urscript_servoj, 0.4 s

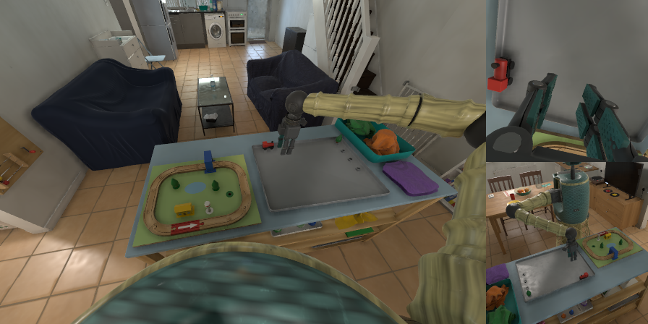R joints 105 42 71 106 -81 -78 -43, 728 -144 130, 0 2 -100, -97 -24 0, 41. Torso joints 574. Base. Camera 129 6 661, 68 6 -73, 9 -100 0
servoj([1.8239, 0.7314, 1.2408, 1.8469, -1.4224, -1.3542, -0.7426])
rq_move(162)
set_torso([0.574])
set_base([0.000, 0.000, 0.0000])

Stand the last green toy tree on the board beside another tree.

servoj([1.8221, 0.8053, 1.2240, 1.7202, -1.4153, -1.3729, -0.9409])
set_torso([0.572])
set_base([0.000, 0.000, 0.0002])
